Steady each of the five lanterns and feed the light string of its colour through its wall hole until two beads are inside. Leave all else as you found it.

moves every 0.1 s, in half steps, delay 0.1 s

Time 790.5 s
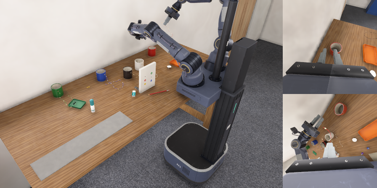C537 R547668700446584489584554505000e653608682 L508706720539565566586500449023e519645615

hold
hold
hold
R503514497 L503502500
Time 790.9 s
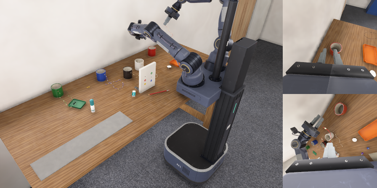C537 R547668700446584489584554505000e653608682 L508706720539565566586500449023e519645615

R504534499 L504506502
R507562502 L507512505
R507582505 L508514506
R510602505500498500500 L511520509
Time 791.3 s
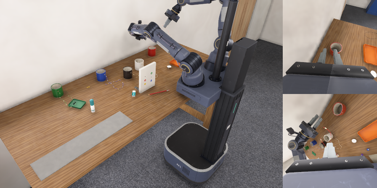C537 R548675700446584489584554505000e652609683 L508707721539565566586500449023e519646615

R511614506 L514522512
R513620505 L515528513
R510618505501498501500 L516530515500498500500
R510620505 L516532515
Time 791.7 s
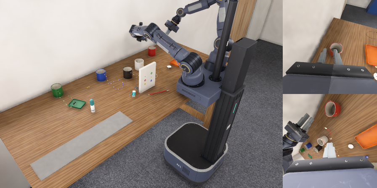C537 R549698702447584488584554506000e649614691 L510713724539565566586500449023e520649618

R508614506 L516532515
R503606506 L515530513
R493590507 L514524512
R487576509 L511518509501498501500
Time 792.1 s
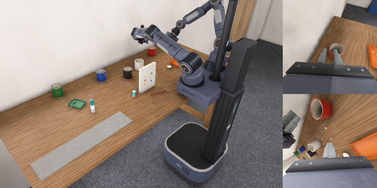C537 R550722703446583488583555507000e643624701 L513720727539565566586500450023e520653621

R483566510 L508516506
R481548512 L507512505
R481530512 L504508502
R490512507
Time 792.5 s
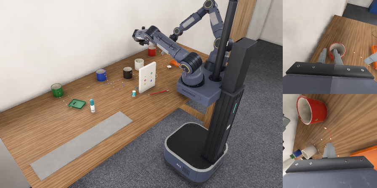C537 R547737706446584488584555507000e635634707 L515723729538565566587500450023e521656623

hold
hold
L501498499
hold
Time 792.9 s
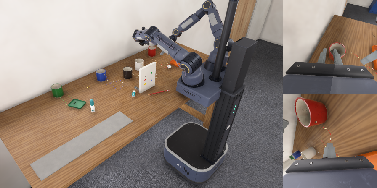C537 R545738707446583488583555507000e634635708 L515724729538565566587500450023e521656623

hold
hold
hold
hold
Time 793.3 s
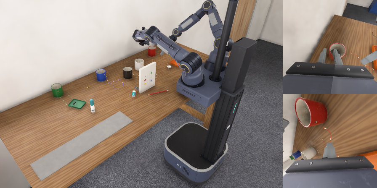C537 R545738707446584488583555507000e634635708 L515724730538565566587500450023e521656623

hold
hold
hold
hold
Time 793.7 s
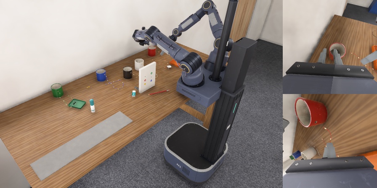C537 R545738707446584488583555507000e634635708 L515724730538565566587500450023e521656623

hold
hold
R499498499 L503500500
R494498503 L508508509501498499500
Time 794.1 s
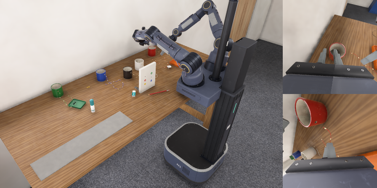C537 R545738707446583488583555507000e634635708 L515724730538565566587500450023e521656623

R488498505501498499500 L516518521
R485496508501496499500 L521528529500496500500
R484496509500496500500 L518534529
R485496508 L513534520
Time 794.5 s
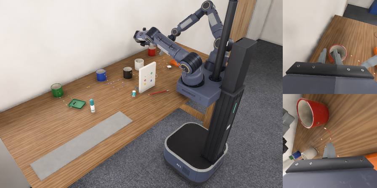C537 R544738708447584488584554508000e632636708 L517727733538564567587500451023e523659626

R488498505 L507530507
R493496501 L503516500
L500504497
hold
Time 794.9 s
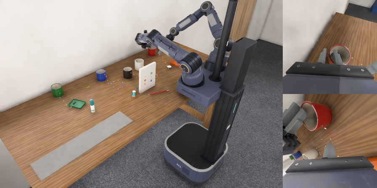C537 R541738710447584487584554509000e631638709 L519734737537564567588500452023e524665629

L503500497500498500483
R500498500500498500500
hold
R501500499
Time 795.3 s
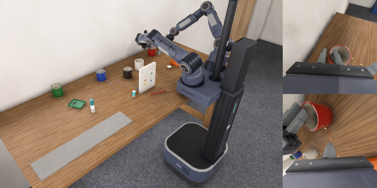C537 R541738710447584487583554509000e631638709 L520734737536564567588500453023e524665629

L500496497
hold
hold
L500496497500500500497
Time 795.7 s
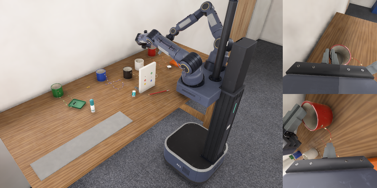C537 R541738710447584487583554509000e632638709 L520734737536564568588500453006e524664629

hold
L501496499500500500505
hold
hold
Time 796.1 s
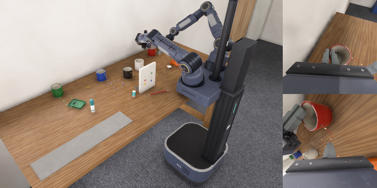C537 R541738710447584487583554509000e632638709 L519734737536565567588500453006e524664629

L502498496
hold
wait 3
R499498499
R496498501
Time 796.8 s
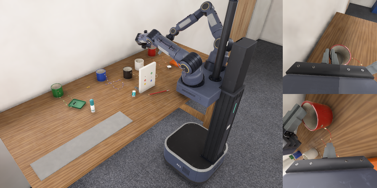C537 R541738710447584487583554509000e632638709 L520734737536565567588500453006e524664629

R491496505
R488496508
R487496506
R490496504500496500500
